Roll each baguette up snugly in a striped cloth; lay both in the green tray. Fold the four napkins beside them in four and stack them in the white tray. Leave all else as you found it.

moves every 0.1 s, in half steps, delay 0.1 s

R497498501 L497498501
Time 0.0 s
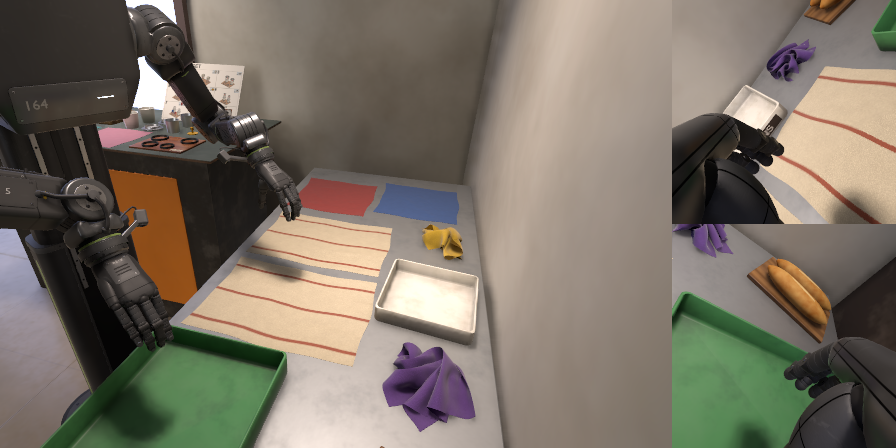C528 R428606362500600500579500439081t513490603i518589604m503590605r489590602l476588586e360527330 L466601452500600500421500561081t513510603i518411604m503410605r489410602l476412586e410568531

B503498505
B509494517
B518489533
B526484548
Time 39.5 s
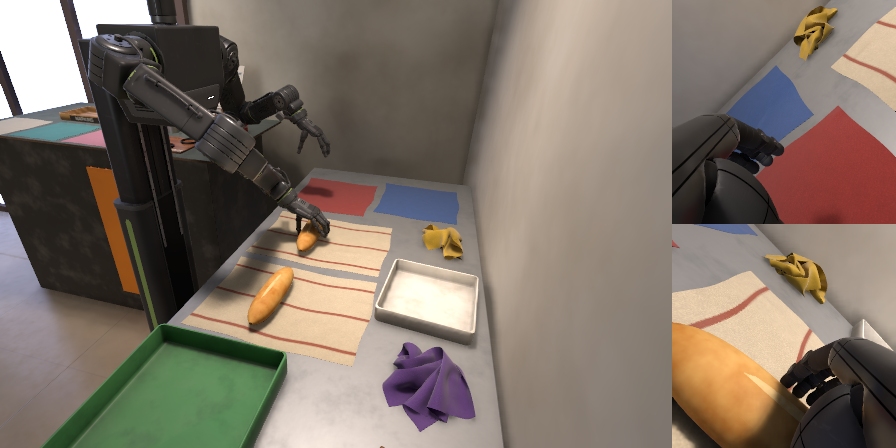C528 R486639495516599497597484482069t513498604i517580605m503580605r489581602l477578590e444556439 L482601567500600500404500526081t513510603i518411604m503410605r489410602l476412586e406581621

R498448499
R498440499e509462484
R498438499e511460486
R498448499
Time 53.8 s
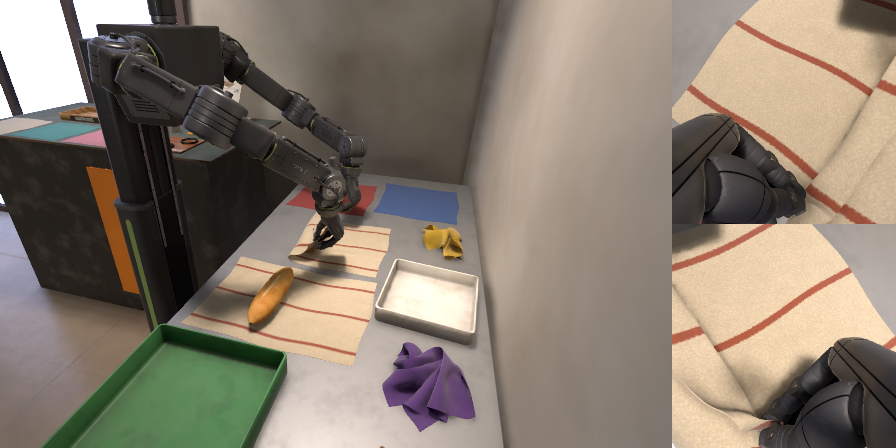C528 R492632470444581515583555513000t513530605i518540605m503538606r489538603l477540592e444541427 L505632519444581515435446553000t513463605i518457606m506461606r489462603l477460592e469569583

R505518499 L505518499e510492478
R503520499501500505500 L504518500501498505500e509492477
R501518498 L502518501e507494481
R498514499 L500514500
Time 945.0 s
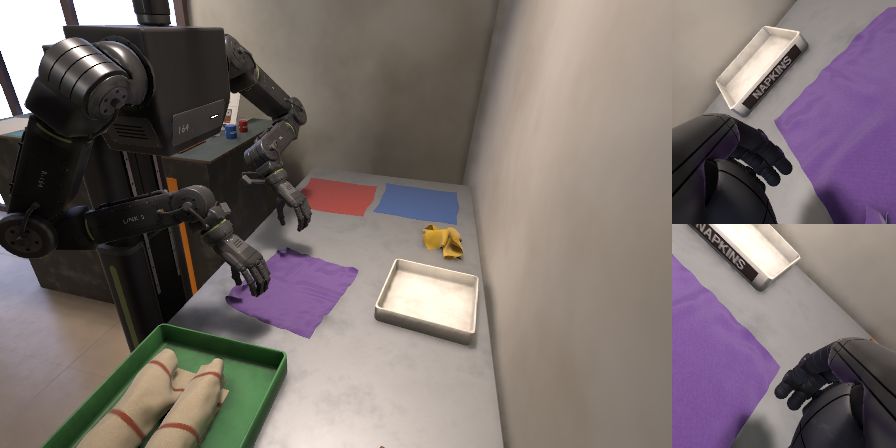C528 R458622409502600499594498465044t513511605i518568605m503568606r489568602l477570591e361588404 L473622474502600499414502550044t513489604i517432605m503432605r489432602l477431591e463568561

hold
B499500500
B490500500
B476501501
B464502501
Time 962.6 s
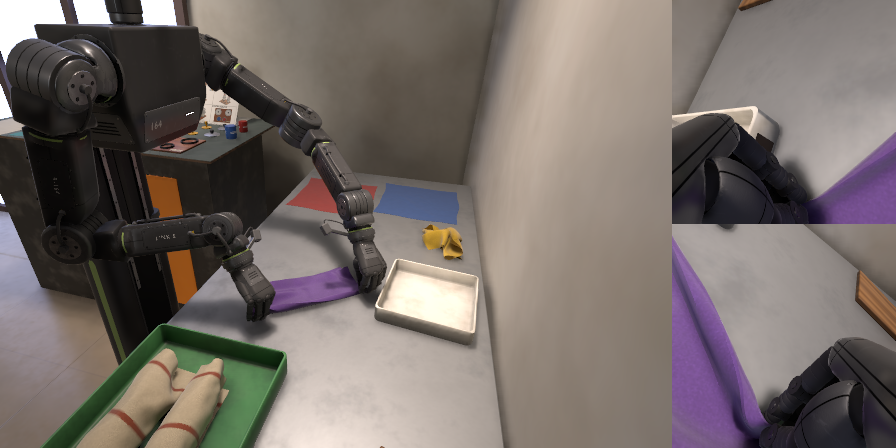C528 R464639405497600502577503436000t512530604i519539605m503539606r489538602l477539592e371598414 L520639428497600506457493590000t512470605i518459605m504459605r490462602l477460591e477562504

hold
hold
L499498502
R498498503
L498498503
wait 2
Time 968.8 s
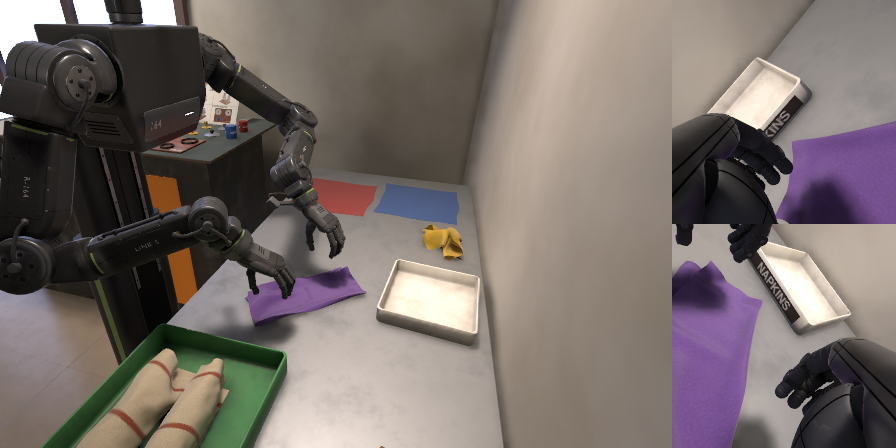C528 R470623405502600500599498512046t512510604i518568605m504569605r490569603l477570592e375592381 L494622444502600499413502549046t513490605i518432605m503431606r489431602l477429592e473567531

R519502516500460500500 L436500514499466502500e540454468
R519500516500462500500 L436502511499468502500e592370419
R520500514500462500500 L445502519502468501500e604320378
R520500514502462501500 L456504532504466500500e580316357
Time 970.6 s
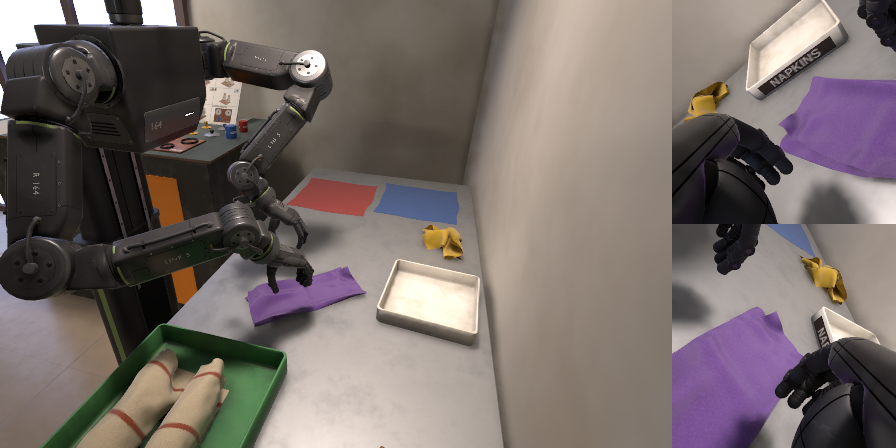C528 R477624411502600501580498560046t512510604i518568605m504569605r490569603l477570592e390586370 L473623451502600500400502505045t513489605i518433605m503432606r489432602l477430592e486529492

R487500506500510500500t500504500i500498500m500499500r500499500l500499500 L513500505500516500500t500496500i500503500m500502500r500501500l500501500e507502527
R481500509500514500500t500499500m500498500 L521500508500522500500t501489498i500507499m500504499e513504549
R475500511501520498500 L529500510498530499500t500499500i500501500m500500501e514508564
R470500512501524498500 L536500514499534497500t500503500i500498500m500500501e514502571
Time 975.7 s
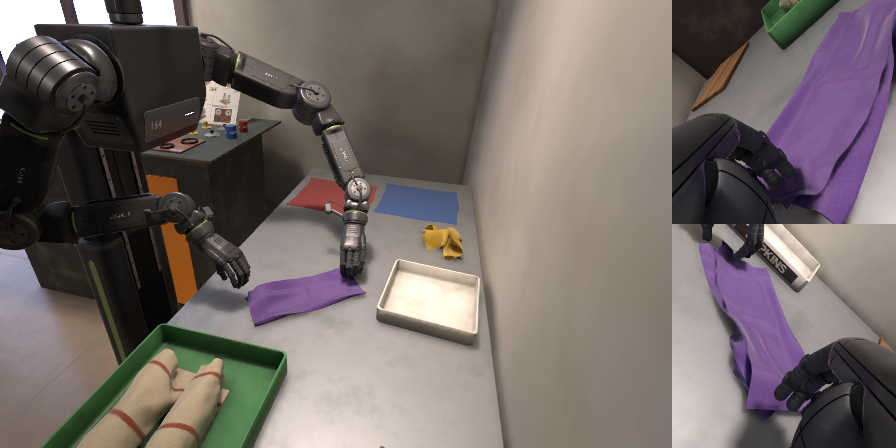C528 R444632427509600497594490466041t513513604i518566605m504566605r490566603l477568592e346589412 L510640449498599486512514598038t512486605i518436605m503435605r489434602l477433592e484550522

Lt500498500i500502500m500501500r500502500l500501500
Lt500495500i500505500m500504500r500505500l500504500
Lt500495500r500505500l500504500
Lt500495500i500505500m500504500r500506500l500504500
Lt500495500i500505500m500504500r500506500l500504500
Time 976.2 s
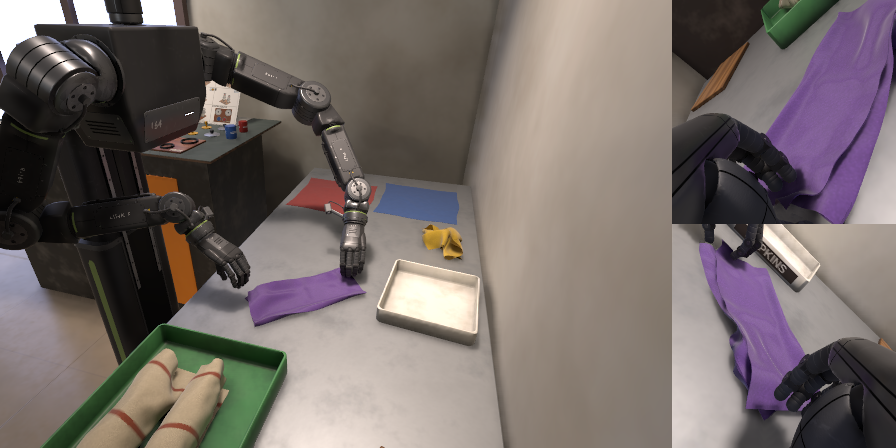C528 R444632427509600497594490466041t513513604i518566605m504566605r490566603l477568592e346589412 L510640449498599486512514598030t513482605i518440605m503439605r489439602l477437592e483551522

Lt500496500i500505500m500504500r500506500l500505500
Lt500495500i500505500m500504500r500506500l500505500
Lt500495500i500505500m500504500r500506500l500505500
Lt500496500i500505500m500504500r500506500l500506500
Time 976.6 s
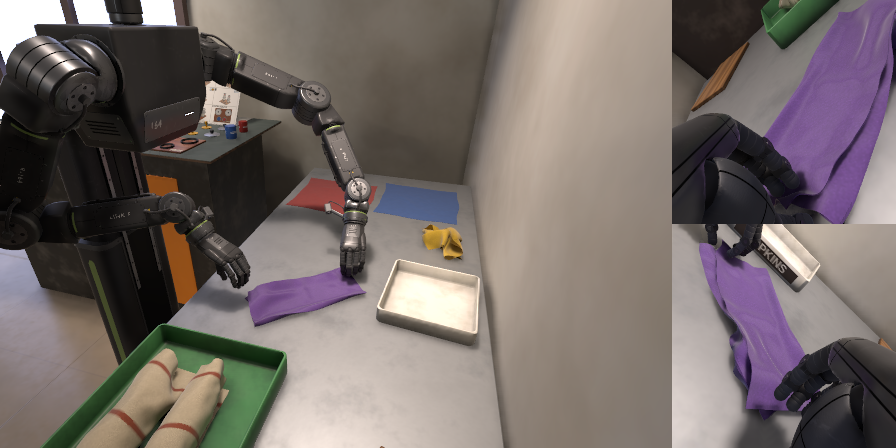C528 R444632427509600497594490466041t513513604i518566605m504566605r490566603l477568592e346589412 L510640449498599486512514598019t513476605i518447605m503444605r489447602l477443592e483550522

Lt500495500i500505500m500504500r500506500l500506500
Lt500495500i500505500m500504500r500506500l500506500
Lt500495500i500505500m500504500r500506500l500506500
Lt500495500i500506500m500504500r500506500l500506500
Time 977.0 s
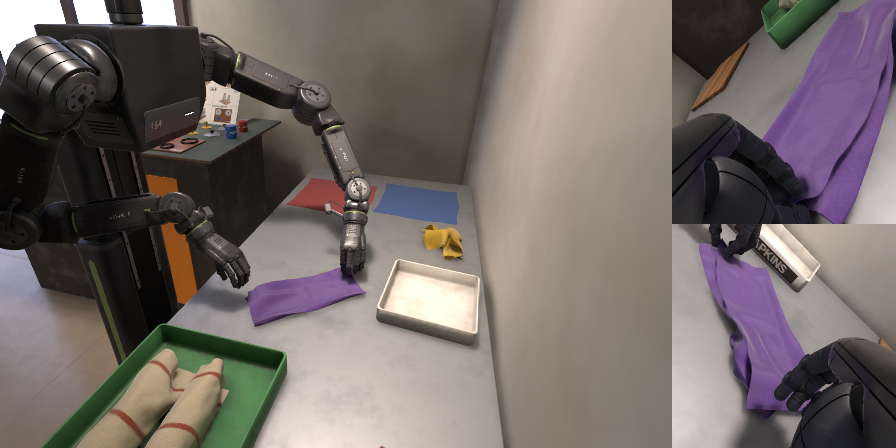C528 R444632427509599497594490466041t513513604i518566605m504566605r490566603l477568592e346589412 L510640449498599486512514598007t513470605i518453606m503449605r489455603l477450592e483550522

Lt500495499i500506499m500504500r500506499l500506500
Lt500494499i500507498m500504500l500506500
Lt500494500m500505500l501505500
Lm500505500
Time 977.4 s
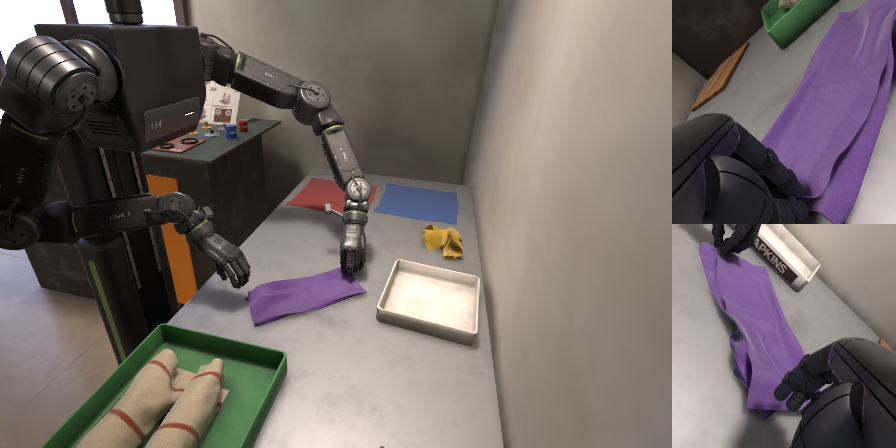C528 R444632427509600497594490466041t513513604i518566605m504566605r490566603l477568592e346589412 L510640449498599486512514598000t513467605i518457606m503453605r489461602l476458592e483550522

Lt500499499m500506499
Lm500507499
Lm500507499
Lt501487497i499503499m500502499
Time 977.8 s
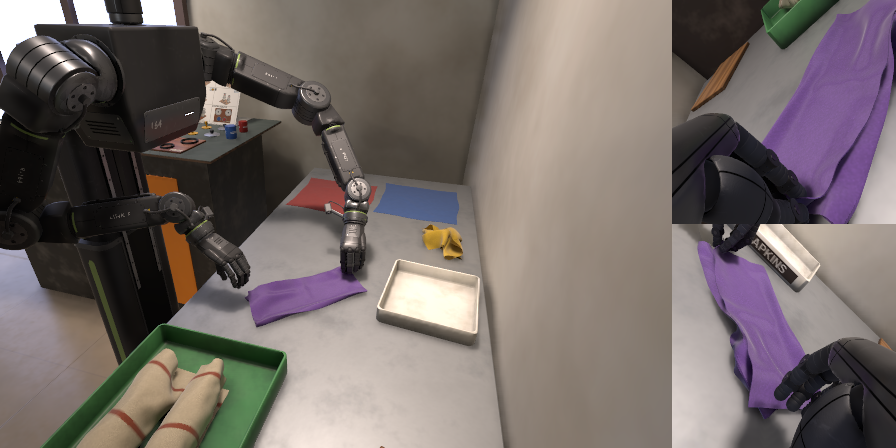C528 R444632427509600497594490466041t513513604i518566605m504566605r490566603l477568592e346589412 L510640449498599486512514598000t512470606i518459605m503458606r489461602l477460592e483550522

Lt502477492i499507497m501503497
Lt504469487i498512495m501505496
Li498513494
Lt503472488i497514494m501508496
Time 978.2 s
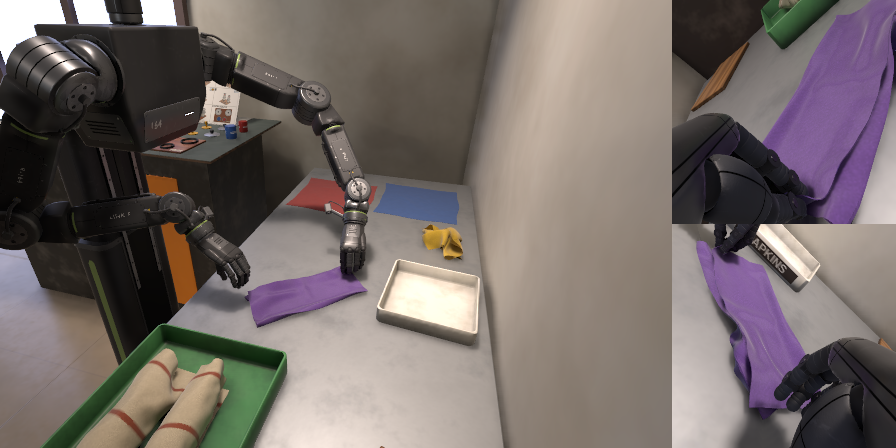C528 R444632427509600497594490466041t513513604i518566605m504566605r490566603l477568592e346589412 L510640449498599486512514598000t513465605i520458605m503456606r489461602l477460592e483550522

hold
hold
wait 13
L498496499
L498492496
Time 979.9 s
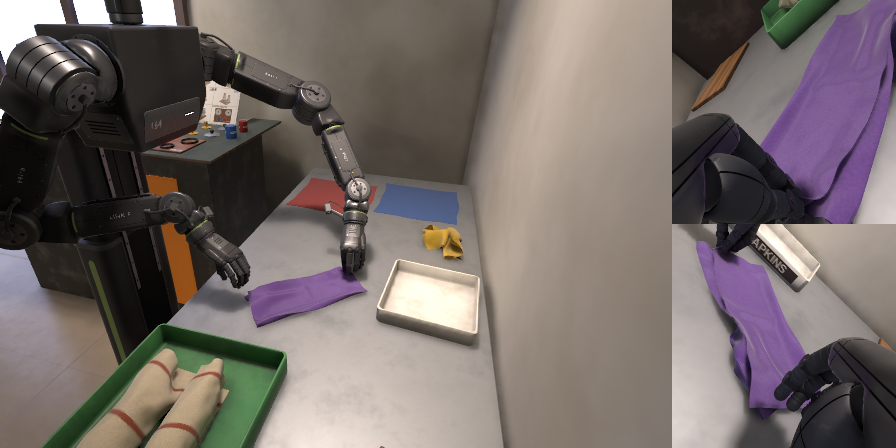C528 R444632427509599497594490466041t513513604i518566605m504566605r490566603l477568592e346589412 L510640449498599486512514598000t511464605i515457605m504456606r489461602l477460592e483551522

L497486494503500499500
L498478492
L498470487504500500500
L496464484504498500500
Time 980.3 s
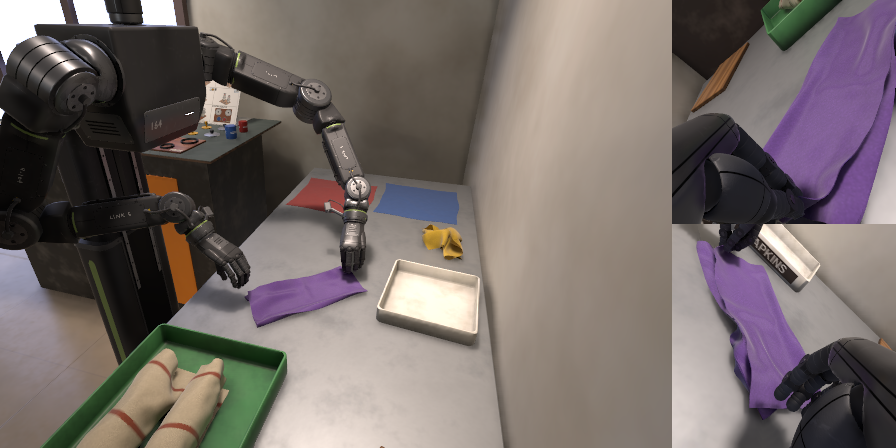C528 R444632427509599497594490466041t513513604i518566605m504566605r490566603l477568592e346589412 L510638448498599487512513598000t511464605i515457605m504456606r489461602l477460592e484549521

L493460480504496500500
L490458478504492500500
L489456475503490499500
L488458472503486499500
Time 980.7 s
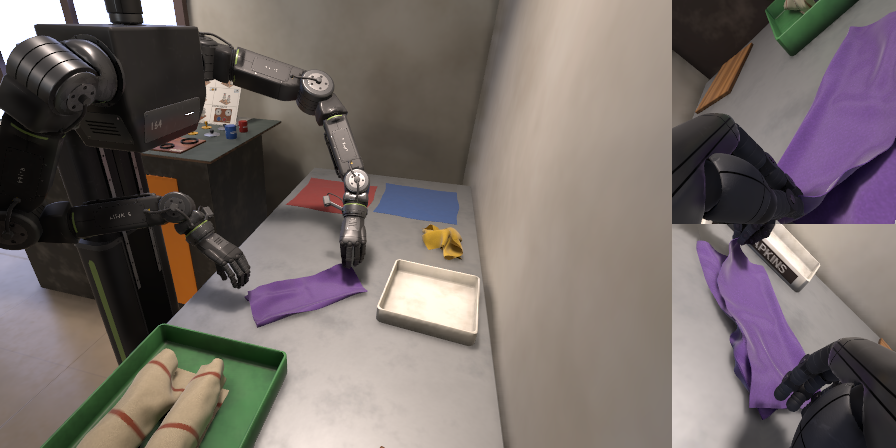C528 R444632427509600497594490466041t513513604i518566605m504566605r490566603l477568592e346589412 L510632445499599489510511599000t511464605i515457605m504456606r489461602l477460592e486542520

L487458471503486499500
L485460470502484501500
L487464474502486501500
L488470477502488501500
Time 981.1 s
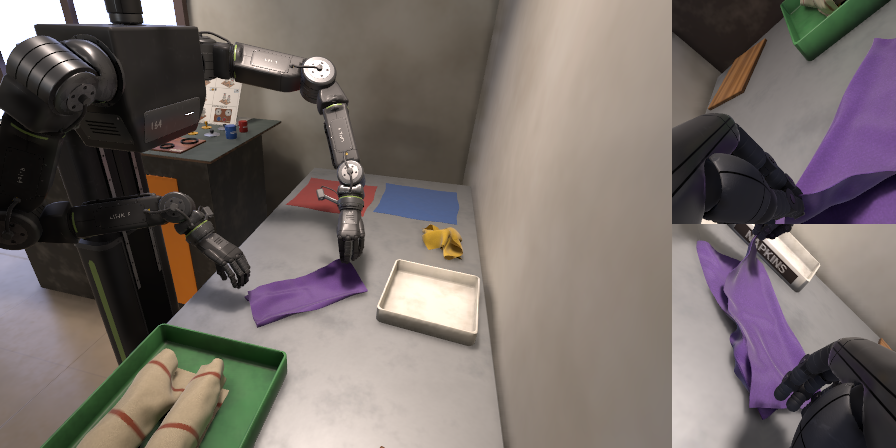C528 R444632427509600497594490466041t513513604i518566605m504566605r490566603l477568592e346589412 L508625441500600491502509600000t512464605i515457605m504456606r489461602l477460592e488534517

L491478483503492499500
L494484490500494500500
L494492494500496500500
hold
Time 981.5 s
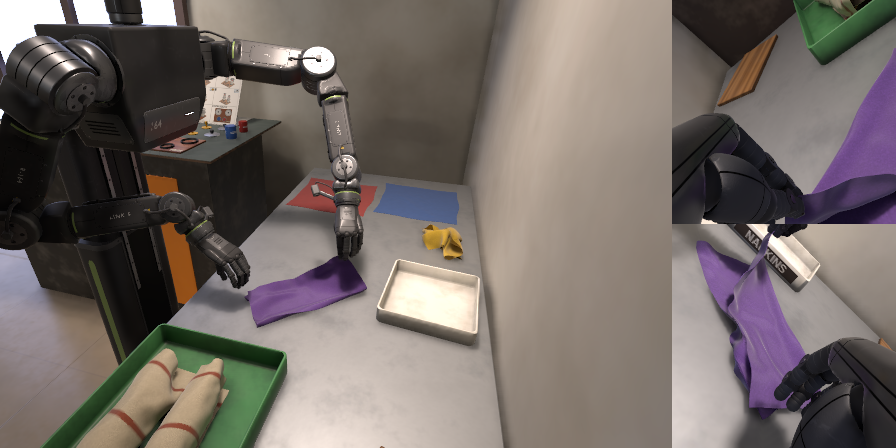C528 R444632427509600497594490466041t513513604i518566605m504566605r490566603l477568592e346589412 L506621437500600492496508600000t512464605i515457605m504456606r489461602l477460592e489528514

hold
hold
L497496501
L496492500
L493484500498498499500
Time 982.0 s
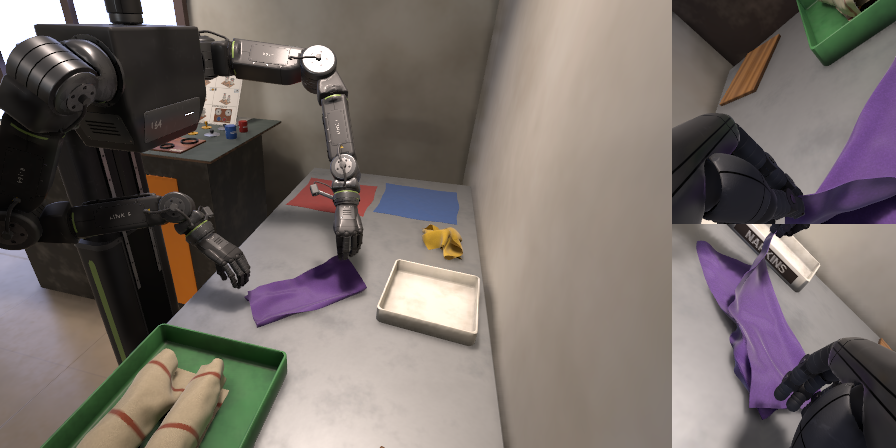C528 R444632427509600497594490466041t513513604i518566605m504566605r490566603l477568592e346589412 L506621437500600491495509599000t512464605i515457605m504456606r489461602l477460592e489528514

L489478498498496499500
L485470498496494500500
L483464497496494500500
L479460497496494500500
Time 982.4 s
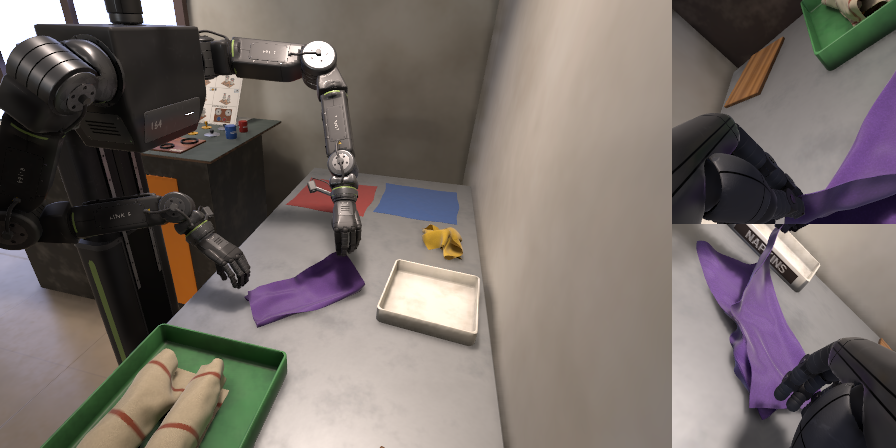C528 R444632427509600497594490466041t513513604i518566605m504566605r490566603l477568592e346589412 L505618437501600490493510599000t512464605i515457605m504456606r489461602l477460592e489525514

L479456497496494500500
L479456497496494500500
L479454497494494499500
L480456495494494499500
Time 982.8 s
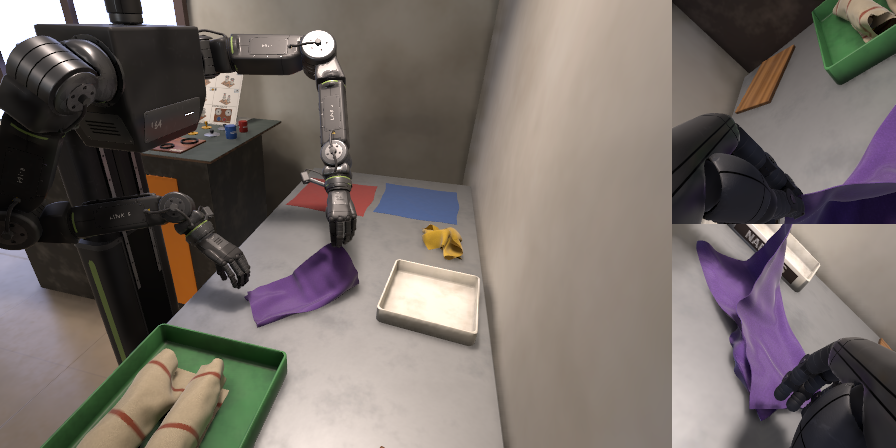C528 R444632427509600497594490466041t513513604i518566605m504566605r490566603l477568592e346589412 L502611436502599487490513599000t512464605i515457605m504456606r489461602l477460592e489518516

L480458495495494501500
L481464496495494501500m500509495
L485470498
L489478498
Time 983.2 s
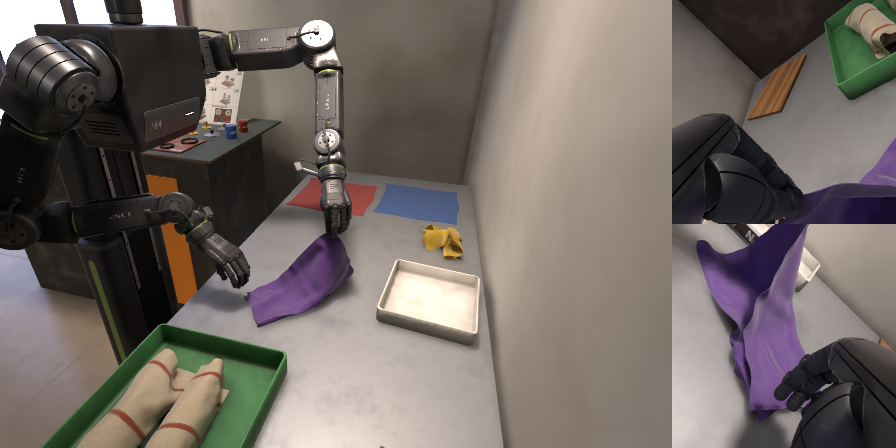C528 R444632427509600497594490466041t513513604i518566605m504566605r490566603l477568592e346589412 L499604435502599484486516598000t512464605i515457605m504456606r489461602l477460592e488513518

L491484499498498499500
hold
hold
hold
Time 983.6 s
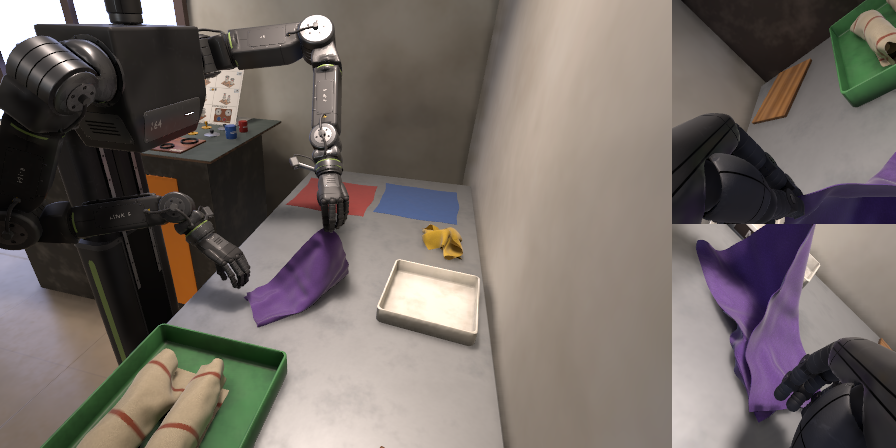C528 R444632427509600497594490466041t513513604i518566605m504566605r490566603l477568592e346589412 L498601435503599483485517597000t512464605i515457605m504456606r489461602l477460592e488511518

hold
R499496497499498497500t500495500i500505500m500505500r500505500l500505500 L499498497
R500494496500494496500 L500500493500502500500
R501490491500490493500 L502500485
R501486487501484491500i500501500 L502502478502504501500
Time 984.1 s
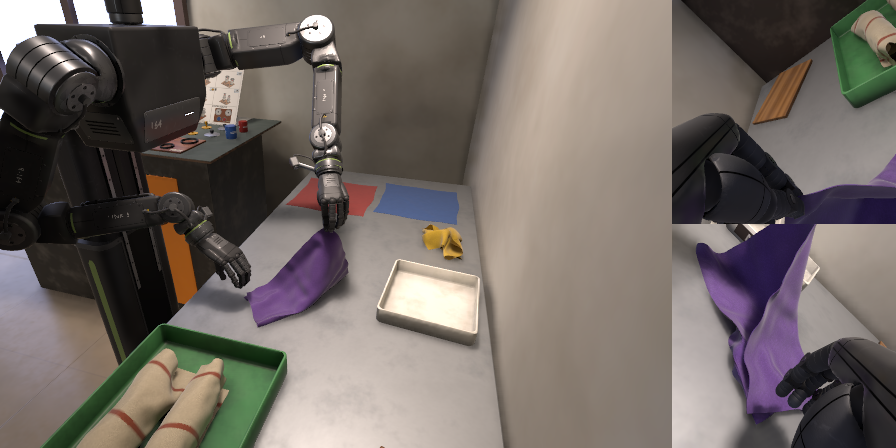C528 R444632427511599497594489468049t513509604i518570605m504570605r490570603l477572592e346588411 L498601434503599483485517597000t512464605i515457605m504456606r489461602l477460592e488511518

R500480481500478488500 L504504470502506501500
R500476477499472486500 L505506464502508501500
R502474473498470483500 L507506460503508499500
R504472470498468480500 L507506457503508499500
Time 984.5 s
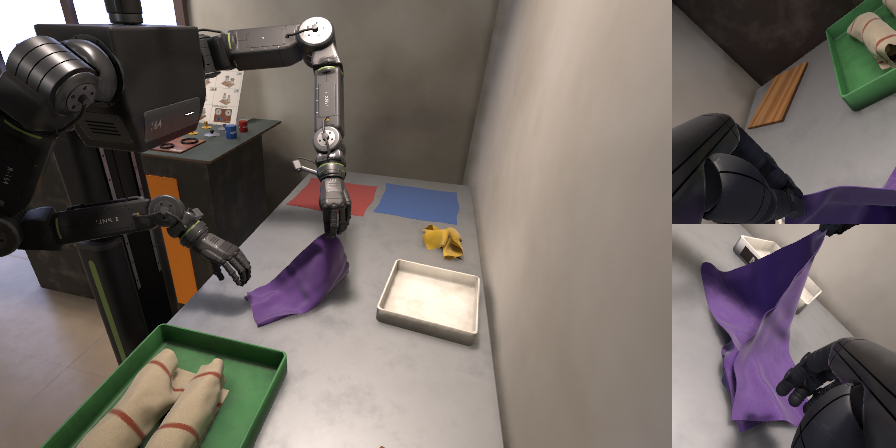C528 R445629423518598498596482480050t513508604i518571605m504571605r490571603l477573592e344587402 L499602429501599484489516598000t512464605i515457605m504456606r489461602l477460592e488512514

R504472470498466480500 L508506456501508498500
R504470470498464480500 L508508456500510500500
R504472470498464480500 L509508457500510500500
R506474471497464482500 L508508458503510499500
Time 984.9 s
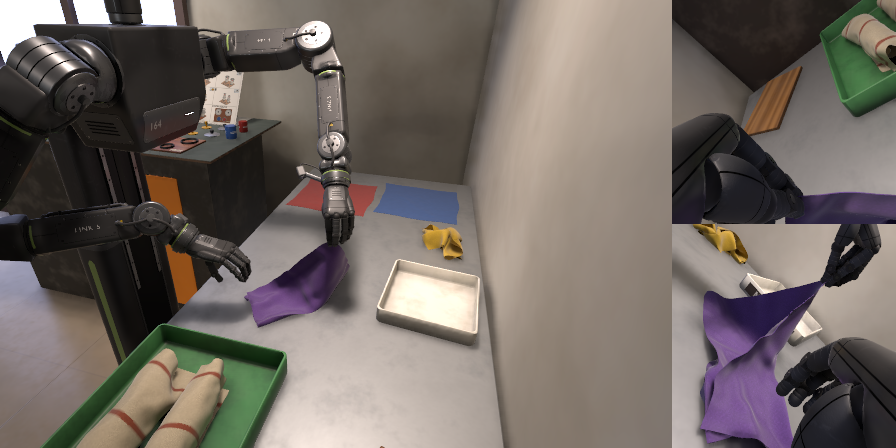C528 R446624418529596502596471500050t513508604i518571605m504571605r490571603l477573592e344582387 L500603422501599485494515599000t512464605i515457605m504456606r489461602l477460592e488514506

R509480468497464482500 L506510459503508499500
R512484468497464482500 L505510461503508499500
R516488465497466482500 L503512463501508498500e494528466
R518492466497466482500 L504514465501508498500
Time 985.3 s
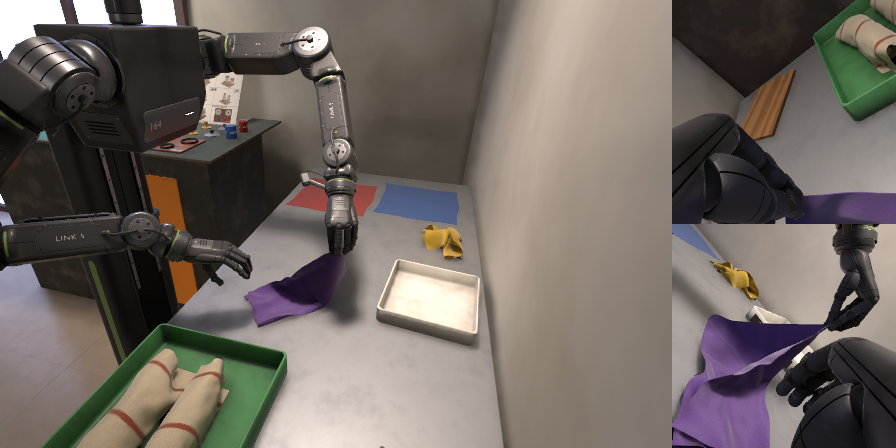C528 R448620413538592507590461520050t513508604i518571605m504571605r490571603l477573592e346574371 L502605415500599487499513599000t511464605i515457605m504456606r489461602l477460592e487517499

R520496466497466482500 L502516469503508499500
R523498465495464481500 L501516470503508499500
R523500465494466483500 L499514469503508499500
R522500467496468484500 L500514472503508499500
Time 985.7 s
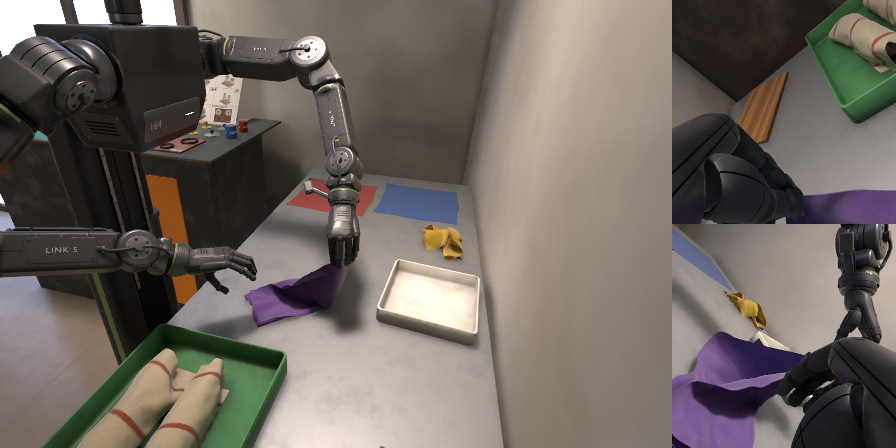C528 R452620407546588513579453538050t513508604i518571605m504571605r490571603l477573592e352567359 L502608409499599489504512599000t511464605i515457605m504456606r489461602l477460592e486522493

R519500472496472486500 L500512477
R513500478495476488500 L500508481500506500500
R510498483496482491500 L498506487e495526488
R506498490497488494500 L499502490e497522494
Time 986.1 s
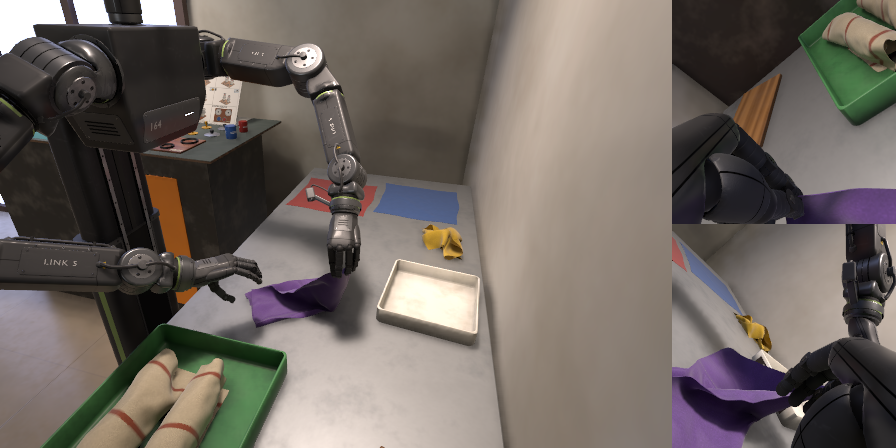C528 R456620402550585519568448552050t513508604i518571605m504571605r490571603l477573592e359562353 L503610404499599490508510599000t511464605i515457605m504456606r489461602l477460592e484526488

R503498495 L498502496
hold
hold
hold
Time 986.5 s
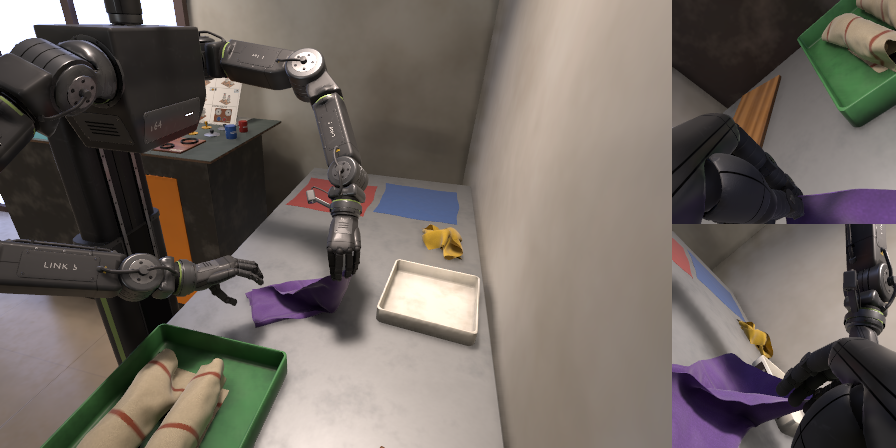C528 R456620401551584520565447555050t513508604i518571605m504571605r490571603l477573592e360561351 L502611403499599489508511599000t511464605i515457605m504456606r489461602l477460592e484528488

hold
hold
L500498504
R500498504
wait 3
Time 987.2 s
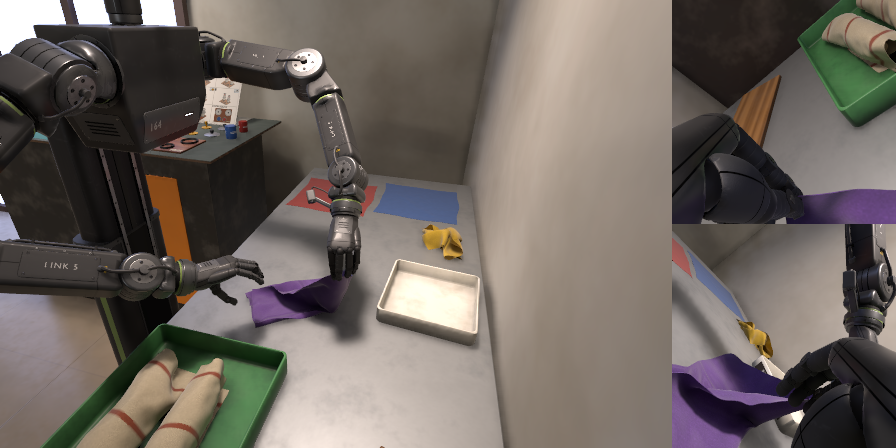C528 R457620401551584520565447555050t513508604i518571605m504571605r490571603l477573592e361561351 L503611403499599489508511599000t511464605i515457605m504456606r489461602l477460592e484528488

R499500506499498502500t500504500i500497500m500497500r500497500l500498500
R498502511498494503500i500499500m500499500r500495500l500495500
R499502518497488505500t500511500i500495500m500497500
R501504522495484509500t500502500m500496500
R502506529490478513500t500508499i500495499m500497499
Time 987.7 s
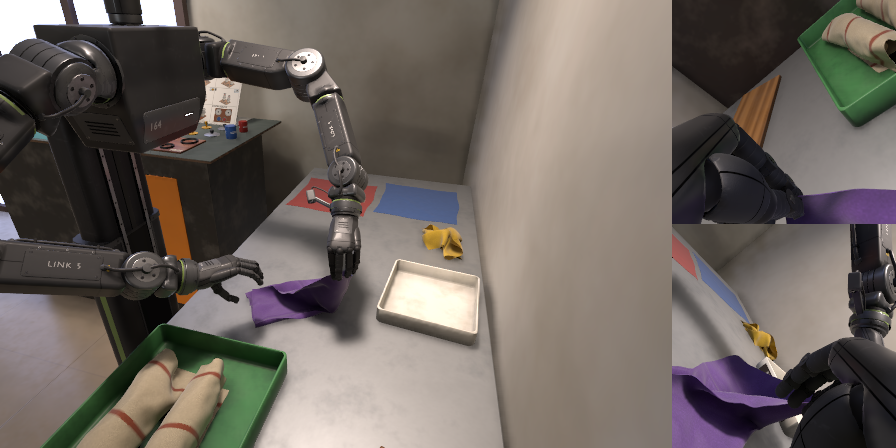C528 R457620403549585521564449557043t513513604i518568605m504569605r490567603l477568592e363560350 L503611403499599489508511599000t511464605i515457605m504456606r489461602l477460592e484528488

R500508535488474516500t500497500i500499500m500498500
R499508537487472518500
R498508536489470519500
R498510536486468520500
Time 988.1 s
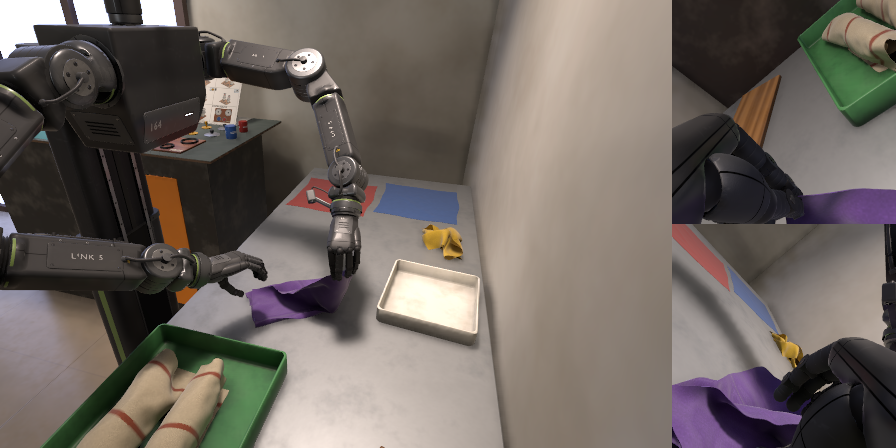C528 R457622409540589522559457568038t513515604i518565605m504566605r490566603l477568592e377554343 L503611403499599489508511599000t511464605i515457605m504456606r489461602l477460592e484528488

R499512537486468520500
R501512538485466521500
R500512539485466521500
R501512538483466520500
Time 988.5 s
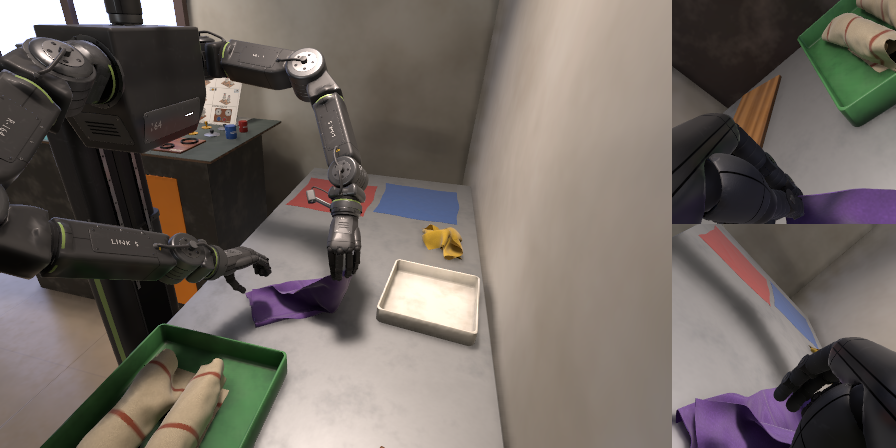C528 R457624415526594522550468580040t513513604i518565605m504566605r490566603l477568592e397546341 L503611403499599489508511599000t511464605i515457605m504456606r489461602l477460592e484528488

R501512538483466520500
R500510535486470520500
R501506531488474516500
R500504523491482511500
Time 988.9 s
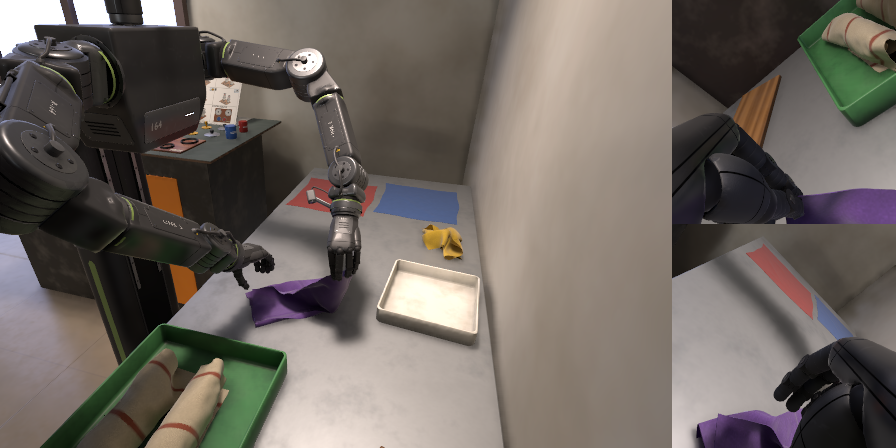C528 R456626421511598517537480591040t513513604i518565605m504566605r490566603l477568592e419537345 L503611403499599489508511599000t511464605i515457605m504456606r489461602l477460592e484528488

R500502516493488508500
R498502511495492504500
hold
hold
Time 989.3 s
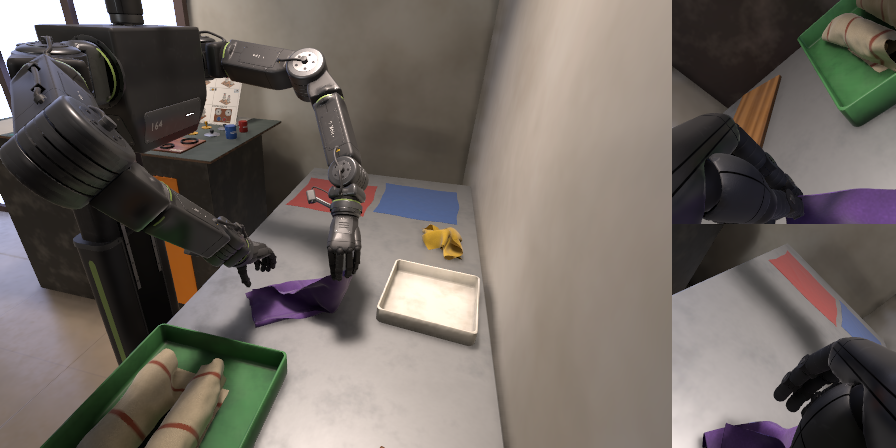C528 R456627424505599514530485594040t513513604i518565605m504566605r490566603l477568592e428533350 L503611403499599489508511599000t511464605i515457605m504456606r489461602l477460592e484528488

hold
L497498501500502500500
L495498497
L491498492
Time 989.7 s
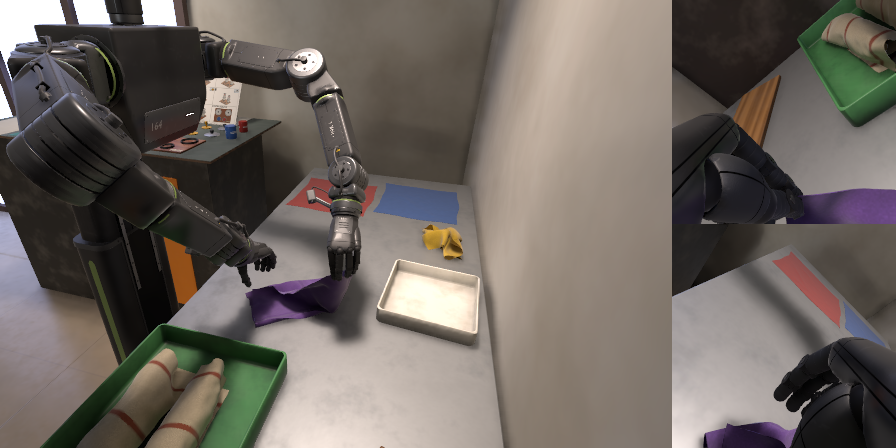C528 R456627424504599513529486595040t513513604i518565605m504566605r490566603l477568592e429532350 L503611403499599489509511599000t511464605i515457605m504456606r489461602l477460592e484528488

L487498487500504500500e495514492
L483498481498504499500e495522492
L480500474498506499500e491524488
L478500471497506501500e490528482
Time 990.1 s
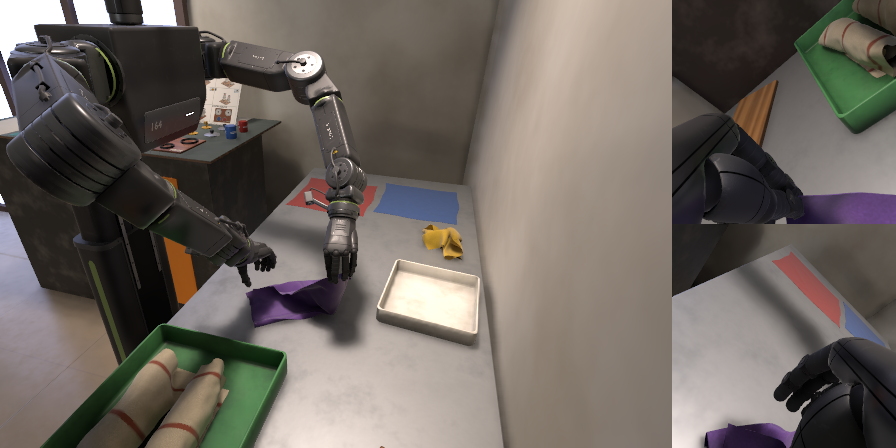C528 R456627424504599513529486595040t513513604i518565605m504566605r490566603l477568592e429532350 L501611400499599489511511599000t511464605i515457605m504456606r489461602l477460592e483529487

L474498469497506501500e490530482
L474498469496506500500e489530487
L475498471496506500500e490528482
L480498474e489526484
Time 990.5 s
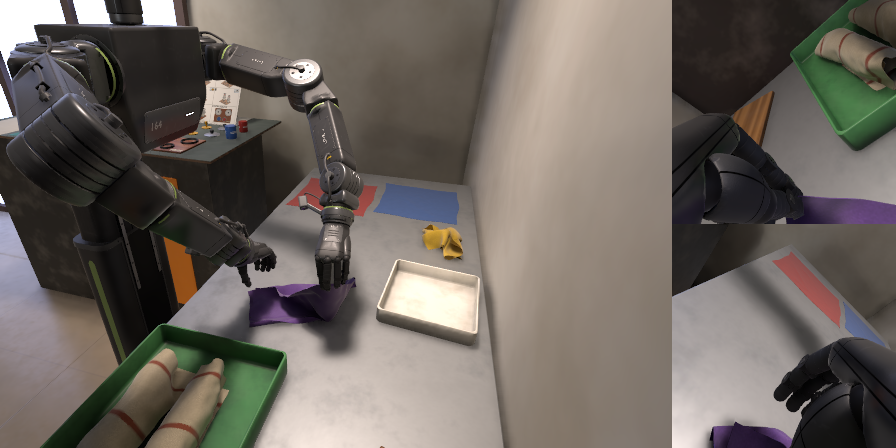C528 R456627424504599513529486595040t513513604i518565605m504566605r490566603l477568592e429532350 L497611395498599488514512598000t511464605i515457605m504456606r489461602l477460592e482533484

L483498478497504501500e489522484
L486498485498504499500e491520492
L489498491
hold
